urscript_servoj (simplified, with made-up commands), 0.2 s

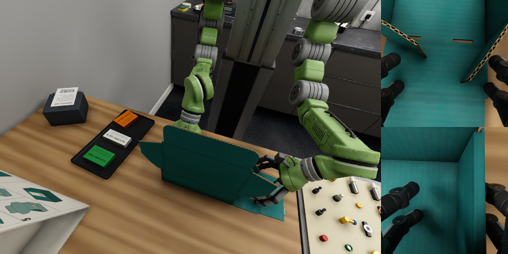R joints -9 -27 69 63 20 -91 123, 575 -150 909, 51 -4 -86, 3 -100 7, 56, tips 19 -36 146, 18 37 147, -18 36 146, -18 -35 145. L joints 8 4 44 56 87 -132 53, 550 108 909, 2 -61 -79, -100 -4 0, 99, tips 18 58 147, 18 -58 147, -18 -58 147, -18 58 147. Torso joints 737. Base. Camera 879 -53 1427, -67 -15 -73, -30 95 9
right: servoj([-0.1596, -0.4637, 1.2128, 1.1062, 0.3423, -1.5855, 2.1460])
right: rq_move(141)
right: set_thumb([0.019, -0.036, 0.146])
right: set_index([0.018, 0.037, 0.147])
right: set_middle([-0.018, 0.036, 0.146])
right: set_ring([-0.018, -0.035, 0.145])
left: servoj([0.1358, 0.0757, 0.7694, 0.9688, 1.5206, -2.3035, 0.9168])
left: rq_move(54)
left: set_thumb([0.018, 0.058, 0.147])
left: set_index([0.018, -0.058, 0.147])
left: set_middle([-0.018, -0.058, 0.147])
left: set_ring([-0.018, 0.058, 0.147])
set_torso([0.737])
set_base([0.000, 0.000, 0.0000])

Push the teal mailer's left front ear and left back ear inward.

right: servoj([-0.1593, -0.4558, 1.1895, 1.0933, 0.3267, -1.5610, 2.1376])
right: rq_move(142)
right: set_index([0.018, 0.036, 0.147])
right: set_ring([-0.018, -0.036, 0.146])
left: servoj([0.1252, 0.0797, 0.7660, 0.9663, 1.5161, -2.2939, 0.9178])
left: rq_move(53)
left: set_index([0.018, -0.058, 0.146])
left: set_middle([-0.018, -0.058, 0.146])
set_base([0.000, 0.000, 0.0001])
